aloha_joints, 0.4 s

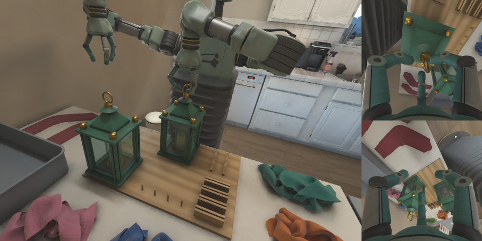R joints 127 69 -100 115 -118 136 62, 368 -370 360, 0 0 -100, -44 90 0, 63, tips 0 -40 147, 34 20 147, -34 19 147. L joints 98 12 -74 115 -121 128 105, 360 -3 301, 0 0 -100, 70 71 0, 36, tips 0 26 133, 23 -13 132, -22 -13 132. Torso joints 392. Base. Camera 963 186 530, -83 -27 -50, -36 93 9
[1.703, 0.217, -1.297, 2.008, -2.120, 2.234, 1.827, 0.25, 0.000, 0.026, 0.133, 0.023, -0.013, 0.132, -0.022, -0.013, 0.132, 2.221, 1.207, -1.744, 2.015, -2.055, 2.367, 1.082, 0.44, 0.000, -0.040, 0.147, 0.034, 0.020, 0.147, -0.034, 0.019, 0.147, 0.392, 0.000, 0.000, 0.000]

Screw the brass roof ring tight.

[1.694, 0.232, -1.308, 2.009, -2.127, 2.225, 1.815, 0.25, 0.000, 0.026, 0.133, 0.022, -0.013, 0.132, -0.022, -0.013, 0.132, 2.221, 1.207, -1.744, 2.015, -2.055, 2.367, 1.082, 0.45, 0.000, -0.040, 0.147, 0.034, 0.020, 0.147, -0.034, 0.020, 0.147, 0.392, 0.000, 0.000, 0.000]
